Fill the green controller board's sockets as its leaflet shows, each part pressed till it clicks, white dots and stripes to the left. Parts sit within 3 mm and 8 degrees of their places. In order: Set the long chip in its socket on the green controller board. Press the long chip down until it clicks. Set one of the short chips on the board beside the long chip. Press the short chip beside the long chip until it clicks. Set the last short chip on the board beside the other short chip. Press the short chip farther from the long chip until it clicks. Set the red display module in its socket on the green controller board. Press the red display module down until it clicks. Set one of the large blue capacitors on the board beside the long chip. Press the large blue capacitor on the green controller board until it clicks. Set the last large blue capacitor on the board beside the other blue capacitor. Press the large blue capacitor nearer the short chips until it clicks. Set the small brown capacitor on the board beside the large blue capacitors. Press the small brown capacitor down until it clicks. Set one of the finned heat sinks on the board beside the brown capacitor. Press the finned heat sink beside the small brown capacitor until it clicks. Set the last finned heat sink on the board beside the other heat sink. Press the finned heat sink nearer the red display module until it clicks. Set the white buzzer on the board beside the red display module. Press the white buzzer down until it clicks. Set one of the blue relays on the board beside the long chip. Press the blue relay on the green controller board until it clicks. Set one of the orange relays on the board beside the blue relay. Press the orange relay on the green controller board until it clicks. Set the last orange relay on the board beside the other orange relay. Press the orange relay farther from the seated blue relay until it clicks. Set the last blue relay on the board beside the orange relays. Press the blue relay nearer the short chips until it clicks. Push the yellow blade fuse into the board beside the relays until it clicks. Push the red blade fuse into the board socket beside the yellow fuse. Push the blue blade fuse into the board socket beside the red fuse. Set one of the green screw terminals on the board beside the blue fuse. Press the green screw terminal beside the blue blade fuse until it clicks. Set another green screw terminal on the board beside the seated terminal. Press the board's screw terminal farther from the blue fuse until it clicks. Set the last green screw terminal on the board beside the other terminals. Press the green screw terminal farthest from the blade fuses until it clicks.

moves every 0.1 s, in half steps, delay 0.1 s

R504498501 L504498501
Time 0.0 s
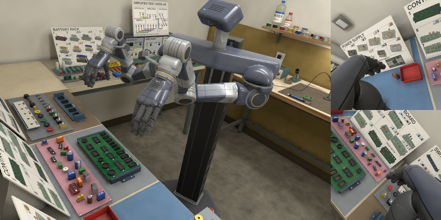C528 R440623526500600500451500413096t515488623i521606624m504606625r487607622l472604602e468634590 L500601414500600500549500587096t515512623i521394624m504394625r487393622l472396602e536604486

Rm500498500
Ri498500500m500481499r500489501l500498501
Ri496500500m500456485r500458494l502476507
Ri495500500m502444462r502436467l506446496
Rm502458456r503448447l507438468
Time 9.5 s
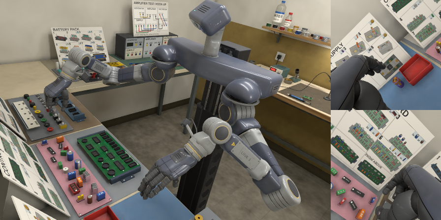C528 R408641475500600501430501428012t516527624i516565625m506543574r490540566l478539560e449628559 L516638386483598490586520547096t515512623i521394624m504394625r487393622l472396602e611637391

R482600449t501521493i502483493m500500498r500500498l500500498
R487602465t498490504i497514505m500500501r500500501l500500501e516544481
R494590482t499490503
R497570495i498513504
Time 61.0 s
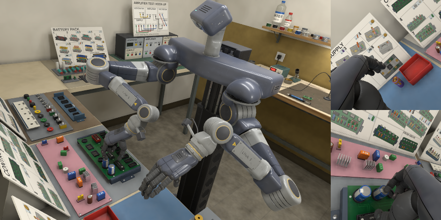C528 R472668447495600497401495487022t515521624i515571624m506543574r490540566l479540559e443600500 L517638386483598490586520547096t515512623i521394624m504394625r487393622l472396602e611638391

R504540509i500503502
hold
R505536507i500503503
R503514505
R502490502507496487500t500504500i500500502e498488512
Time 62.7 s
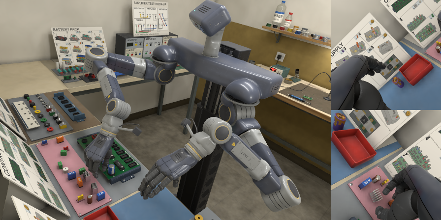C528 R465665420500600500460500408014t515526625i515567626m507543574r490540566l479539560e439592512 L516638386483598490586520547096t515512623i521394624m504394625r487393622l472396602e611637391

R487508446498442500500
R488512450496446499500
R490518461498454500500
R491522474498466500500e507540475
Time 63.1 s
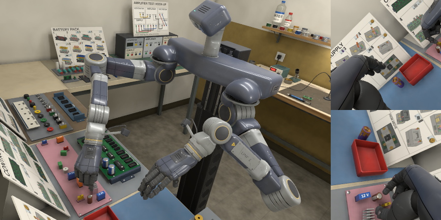C528 R462666409500600501498501400014t515526625i515567626m507543574r490540566l479539560e440599508 L516638386483598490586520547096t515512623i521394624m504394625r487393622l472396602e611637391

R497514487500482500500e506522483
R500504498500494502500 Le502496500
hold
hold
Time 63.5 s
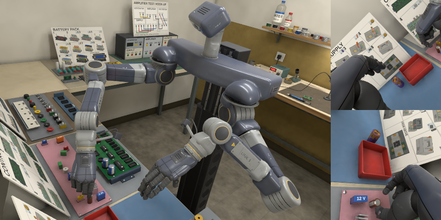C528 R460670404501600500518500402014t515526625i515567626m507543574r490540566l479539560e441604505 L516638385483598491586519547096t515512623i521394624m504394625r487393622l472396602e611637391

hold
hold
Re502524502
Re502548509
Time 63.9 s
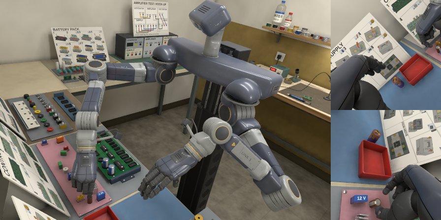C528 R461670404500600500519500402014t515526625i515567626m507543574r490540566l479539560e441604505 L516638386483598490586520547096t515512623i521394624m504394625r487393622l472396602e611637391

Re505558507
Re509564506
Re512560502
Re516560499
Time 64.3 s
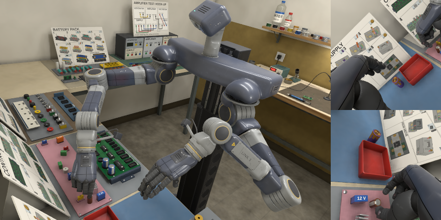C528 R461670404500600500519500402014t515526625i515567626m507543574r490540566l479539560e442615506 L516638386483598490586520547096t515512623i521394624m504394625r487393622l472396602e611637391

Re517552497
hold
hold
R500510502500498500500
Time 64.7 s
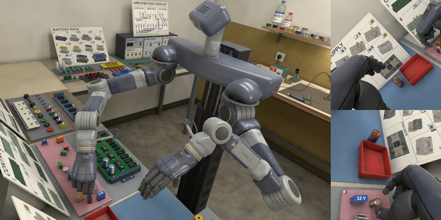C528 R460670404500600500518500402014t515526625i515567626m507543574r490540566l479539560e445625506 L516638386483598490586520547096t515512623i521394624m504394625r487393622l472396602e611637391

R499522504500496500500
R499528504500496500500
R500528502t500505500i500495500
R502520502t500506500
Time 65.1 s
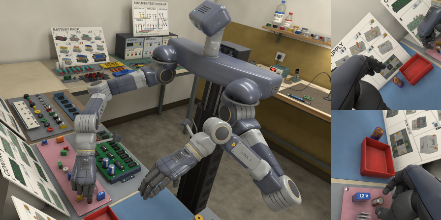C528 R460673404500600500520500402014t515526625i515567626m507543574r490540566l479539560e445627506 L516638386483598490586520547096t515512623i521394624m504394625r487393622l472396602e611637391

R502510502i500494500
R500504502t500505500i501494500
Rt500503500i501494500
Rt500504499i501496499r500500499
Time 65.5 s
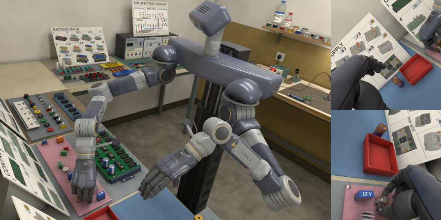C528 R460677404500600500521500402006t515532625i515562626m507543574r490540566l479539560e446629506 L516638386483598490586520547096t515512623i521394624m504394625r487393622l472396602e611637391

R499496504t500509497i501492497m500500498r500500498l500500498
R500478508500504500500t501512496i502489496m500500497r500500497l501500497
R501454516500512500500m500500497r500500497
R500440537500532500500t502513496i502488496m500500497r500500497l501501497
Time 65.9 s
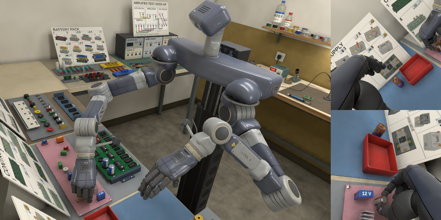C528 R460677404500600500520500402005t515532625i516561626m507543573r490540565l478539559e446628507 L516638386483598490586520547096t515512623i521394624m504394625r487393622l472396602e611637391

R498438559500550500500m500500497r500500497
R497448571500562500500i501487496m500500497r500500497l500500498
R498462575500568500500m500500497r500500497l500500498
R498476575500570500500e493494535
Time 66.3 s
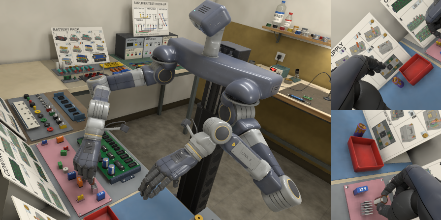C528 R460663415500600500486500401004t515533624i516561626m507544569r490540561l479540555e442624516 L516638386483598490586520547096t515512623i521394624m504394625r487393622l472396602e611637391

R498484575500570500500m500500497r500501497l500501498
R498492577502568500500
R498498577502568500500m500500497l500501498
R498506577502570498500e504512499
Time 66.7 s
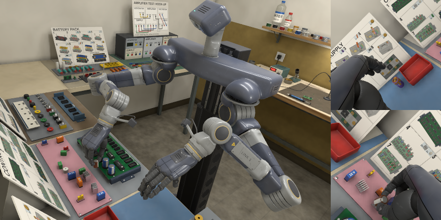C528 R459659429500600499444499417004t515533624i515561626m507544566r490540558l479541553e441625523 L516638386483598490586520547096t515512623i521394624m504394625r487393622l472396602e611637391

R498512575502570498500m500501498r499501499e505514495
R499524573502566500500e509520496
R498534567502560500500e502504500
R498544547502542500500t501512497r500502499e496488501
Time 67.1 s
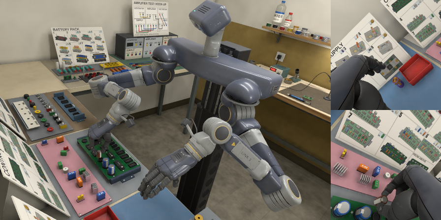C528 R458662447500600499408499461005t515533624i515561626m507545563r490541557l478541551e442628523 L516638386483598490586520547096t515512623i521394624m504394625r487393622l472396602e611637391

R500548527502522500500e496488501
R502530511502510498500e498494500
R501510504
hold
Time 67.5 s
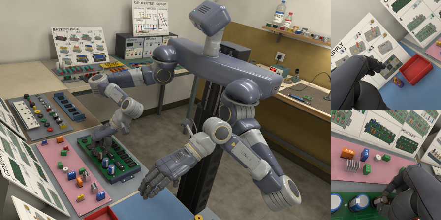C528 R458670454500600499402500482005t515533625i515560626m507545563r490543556l478541551e442627524 L516638386483598490586520547096t515512623i521394624m504394625r487393622l472396602e611637391

hold
R502500500502506502500e498488481
R502504500501514504500e494476472
R502506500501510504500e494478478
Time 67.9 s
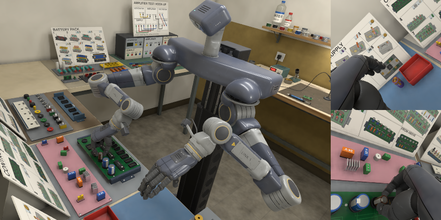C528 R458671454499600500401499483005t515533625i515560626m507545563r490543556l478541551e441626523 L516638386483598490586520547096t515512623i521394624m504394625r487393622l472396602e611637391

R502506502500504502500t501509497i501491497e496484491
R502506502t500503499i500497499e498492498
R499506504t500499500i500501500e500498500
R500504502t500498500i500502500
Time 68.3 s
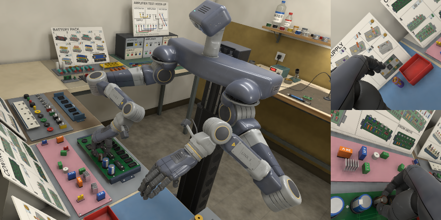C528 R458672454498600501401498488005t515533625i515560626m507545563r490543556l478541551e440622520 L516638386483598490586520547096t515512623i521394624m504394625r487393622l472396602e611637391

Rt500497500i500503500
Rt500496500i499504500e498492498
R502498502t500494500i499506500m500500502r500498504l500499502e497484495
R503496503t500496500m500499507r500499503l500498505e495480495
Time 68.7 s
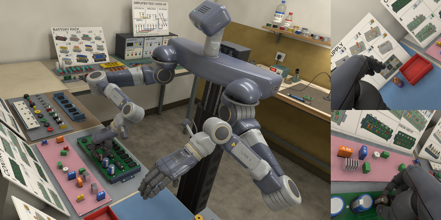C528 R458673454498600501401498488010t515529625i515564626m507545563r490543556l478541551e440622520 L516638386483598490586520547096t515512623i521394624m504394625r487393622l472396602e611637391

R503492503t500498500i500502500m500499505r500498507l500499504e495478495
R502480502t500495500i500505500r500500504e493464492
R503470503m499499504r500500504l501500502e492450490
R514474503r500500502e495454483
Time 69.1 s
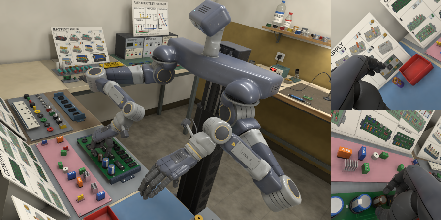C528 R458671454498600500401498488017t515525625i515569626m507544568r490541562l478540556e439616519 L516638386483598490586520547096t515512623i521394624m504394625r487393622l472396602e611637391

R526488503500500498500r500500502l500500502e499464477
R531500507499500496500m500500502r500500502l500500502e503468476
R529506506499500496500m500501502r500500502e502474480
R519512506r500499501e503488484
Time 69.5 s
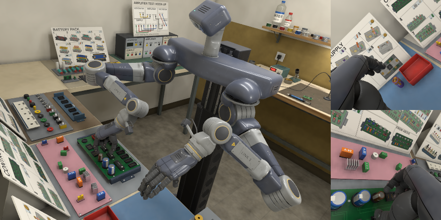C528 R463668454499600500401499488022t515521625i515573626m506542572r490541565l478540558e438607514 L516638386483598490586520547096t515512623i521394624m504394625r487393622l472396602e611637391

R507518504r500499501
R503524505l500499501
R503532505
R505538507
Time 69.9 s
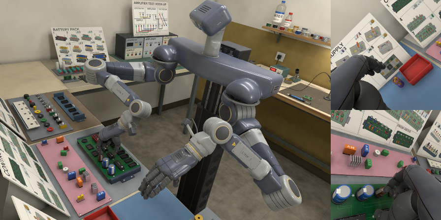C528 R465669455498600499401498489022t515521625i515573625m506543574r490540566l478540559e439605512 L517638386483598490586520547096t515512623i521394624m504394625r487393622l472396602e611637391

R505542507l501500500
R505542507i501501501
hold
hold
